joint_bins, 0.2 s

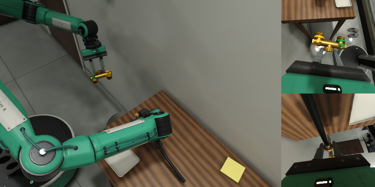R joints 13 70 -24 72 119 -80 -104, 487 -557 104, 8 69 -72, -99 11 -1, 30. L joints 54 -3 -73 76 -111 73 -37, 497 -236 123, -17 -48 -86, -96 30 2, 33. Torso joints 705. Camera 183 -947 891, 39 48 -78, 77 -63 0

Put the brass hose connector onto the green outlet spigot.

112 142 134 160 139 153 148 40 129 132 130 127 135 131 117 40 128
